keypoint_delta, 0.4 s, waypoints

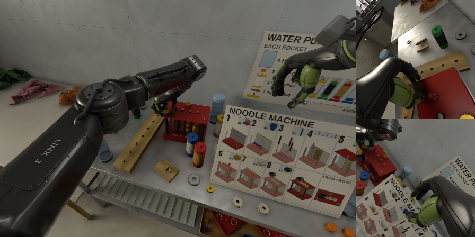R 265 222 312, 0 100 0, -16 0 99, 34, tips 15 22 125, 24 72 126, 7 71 125, -10 40 66, -22 39 59. L -52 415 484, 1 100 0, 100 -1 -7, 27, tips 16 -26 124, 24 -67 125, 7 -68 125, -10 -41 60, -22 -41 54. Base. Head 1 43. Camera 1403, 0 69 73, 100 0 0

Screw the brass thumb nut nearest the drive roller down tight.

R501500501500501495499501504t500499500m500500500r500500501l501499500 L502501500493499500506499500t499497501i500503501m500504501r500500506l501502506 B500500500
